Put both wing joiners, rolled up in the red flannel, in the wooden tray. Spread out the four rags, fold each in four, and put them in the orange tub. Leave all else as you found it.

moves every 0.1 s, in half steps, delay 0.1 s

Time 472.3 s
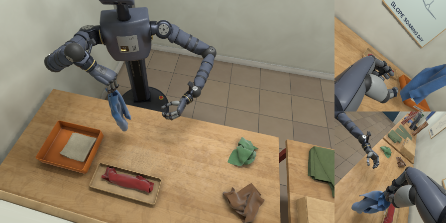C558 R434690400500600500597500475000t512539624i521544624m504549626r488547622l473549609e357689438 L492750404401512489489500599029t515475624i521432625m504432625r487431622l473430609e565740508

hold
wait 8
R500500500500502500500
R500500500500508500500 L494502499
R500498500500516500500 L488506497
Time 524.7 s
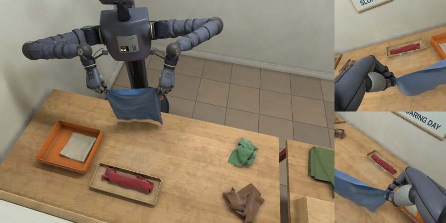C558 R416720417529596501502500400000t515539625i517553626m506545563r490543556l478542551e323687458 L486720417468595501501499600000t515456625i521447626m504451626r487453621l472452610e562681495

hold
hold
hold
hold
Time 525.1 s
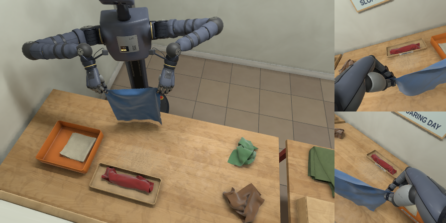C558 R416720417529596501502500400000t515539625i517553626m506545563r490543556l478542551e323687458 L486720417468595501501499600000t515456625i521447626m504451626r487453621l472452610e562681495

hold
hold
hold
hold
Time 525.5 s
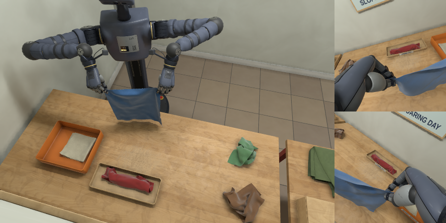C558 R416720417529596501502500400000t515539625i517553626m506545563r490543556l478542551e323687458 L486720417468595501501499600000t515456625i521447626m504451626r487453621l472452610e562681495

R500500498
R499500486e500494502 L501500488
R500500472 L502500472
R498502458500502500500 L500502458
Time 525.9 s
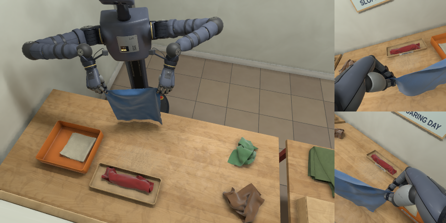C558 R416720416529596501502500400000t515539625i517553626m506545563r490543556l478542551e323687459 L486720416468595501501500600000t515456625i521447626m504451626r487453621l472452610e561681495

R498504450 L499504448
R497504444 L501504442498500498500e479492466
R497502440498502498500 L501502442e477490466
R499502440 L501502442
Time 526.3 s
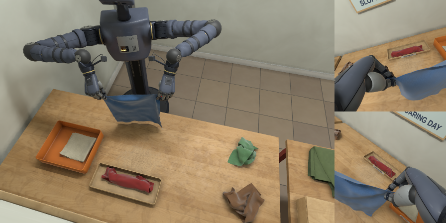C558 R416721406529596501501500400000t515539625i517553626m506545563r490543556l478542551e325688456 L486721405468595501501500600000t515456625i521447626m504451626r487453621l472452610e558680488

R499504442 L501504442
R499504442 L501504440
R499504440 L501502440500500498500
R497502440500502500500 L501502442
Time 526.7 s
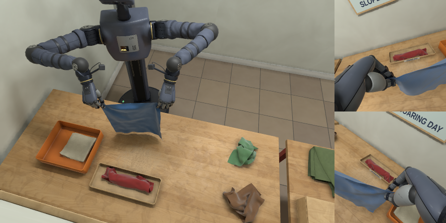C558 R415722393530595500501500400000t515539625i517553626m506545563r490543556l478542551e328689453 L486721392469595500501500600000t515456625i521447626m504451626r487453621l472452610e552680480

R497502442 L501502444e469500467
R497502448e521498486 L501502448
R500502456 L500500454498498498500
R499500466 L501502466
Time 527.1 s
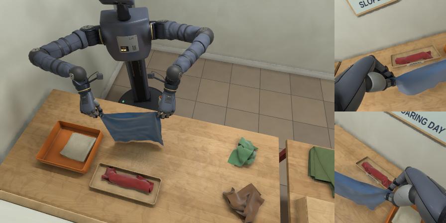C558 R415722380530595501500501400000t515539625i517553626m506545563r490543556l478542551e333690449 L486722380469595501501499600000t515456625i521447626m504451626r487453621l472452610e545681472

R500500476 L500502476
R499500486 L501500486
R500500496498502500500
hold
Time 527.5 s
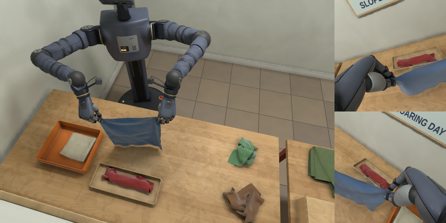C558 R415722374530595500500500400000t515539625i517553626m506545563r490543556l478542551e336690447 L487722374470595500500500600000t515456625i521447626m504451626r487453621l472452610e542682468

hold
hold
hold
hold
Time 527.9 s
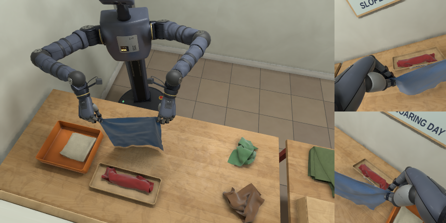C558 R415722374530596499499499400000t515539625i517553626m506545563r490543556l478542551e336690447 L487722374470595500500500600000t515456625i521447626m504451626r487453621l472452610e542682468

hold
hold
hold
hold
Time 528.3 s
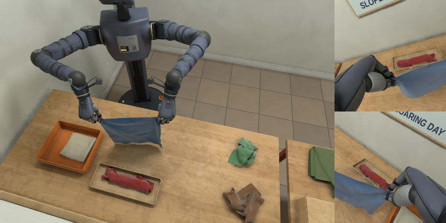C558 R415722374530596499499499400000t515539625i517553626m506545563r490543556l478542551e336690447 L487722374470595500500500600000t515456625i521447626m504451626r487453621l472452610e542682468

hold
hold
hold
hold
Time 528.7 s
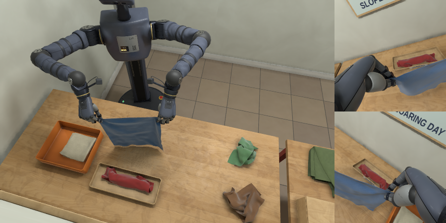C558 R415722374530596499499499400000t515539625i517553626m506545563r490543556l478542551e336690447 L487722374470595500500500600000t515456625i521447626m504451626r487453621l472452610e542682468

hold
R500512502500500502500 L498512502500502498500
R503526506502500504500 L499526506500502496500
R503538514500500504500 L499538512499500494500
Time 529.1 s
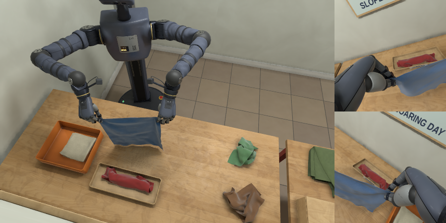C558 R415723374529596499499499400000t515539625i517553626m506545563r490543556l478542551e336690447 L486723374471596500501500600000t515456625i521447626m504451626r487453621l472452610e542682468

R502542520498498504500 L500542518499500494500
R500544526498498504500 L498544526497500494500
R501544532498500504500 L499544532e520504516
R501544536496500502500 L501544538498500498500e522502520
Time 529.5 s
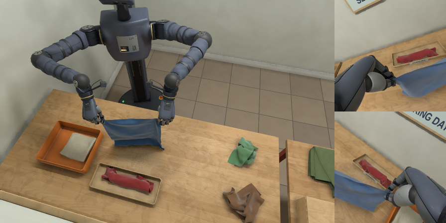C558 R415732378526597499500499400000t515539625i517553626m506545563r490543556l478542551e334694447 L486732378475597499501501600000t515456625i521447626m504451626r487453621l472452610e545684470

R502542540496500500500 L502542540496500500500e524504522
R500540540496500500500 L500540540496500500500
R500540540496500500500e483508512 L500540540496500500500
R500540540496500500500 L502542540496500500500
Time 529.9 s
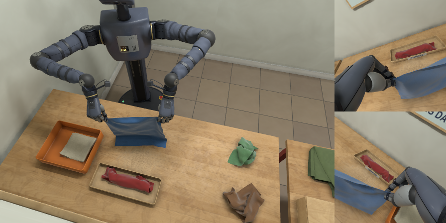C558 R415741386525597496500496400000t515539625i517553626m506545563r490543556l478542551e330697449 L486741386475597496501504600000t515456625i521447626m504451626r487453621l472452610e550685474

R502540542 L502542542496500500500
R502540542498500500500 L502540540496500500500
R500540540496500500500 L500540540
R500540540496500500500 L500540540498500500500
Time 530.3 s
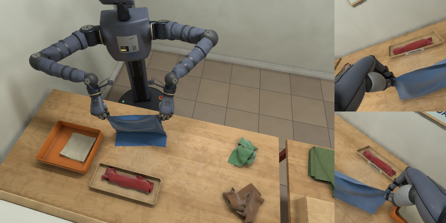C558 R415750395525597494500494400000t515539625i517553626m506545563r490543556l478542551e327700451 L487750394475597493500507600000t515456625i521447626m504451626r487453621l472452610e555689479

R500540540 L500540542496500498500
R502540542498500500500 L500538542e518516519
R502538542 L500538542
R500538542 L502536542
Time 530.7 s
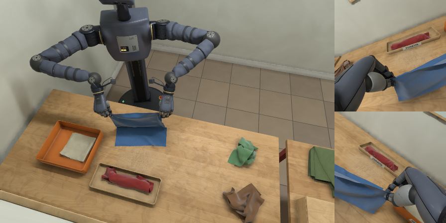C558 R415759404525596491500491400000t515539625i517553626m506545563r490543556l478542551e325705453 L487759403476597491500510600000t515456625i521447626m504451626r487453621l472452610e558693482

R500538542 L500538542
R500538542e496516502 L500538542e507514509
R500538542e500516504 L500538542e514524517
R500538542e498520502 L502536542e516532521
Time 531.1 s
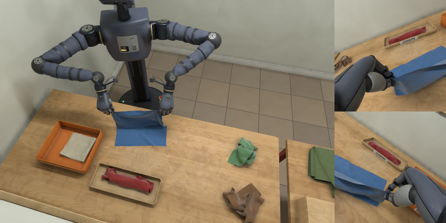C558 R415767413525596491500491400000t515539625i517553626m506545563r490543556l478542551e324709453 L487767412476597491500509600000t515456625i521447626m504451626r487453621l472452610e561697486

R500538542500500500500e500524502 L502538542e514528519
R501532538 L501534538
R501528532 L499530534
R500524526 L500522524
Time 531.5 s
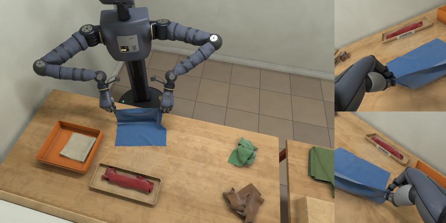C558 R415775422525596491500490400000t515539625i517553626m506545563r490543556l478542551e324714454 L487775421476597491500510600000t515456625i521447626m504451626r487453621l472452610e564704490

R500518520 L500516518
L501510510
hold
R500500500
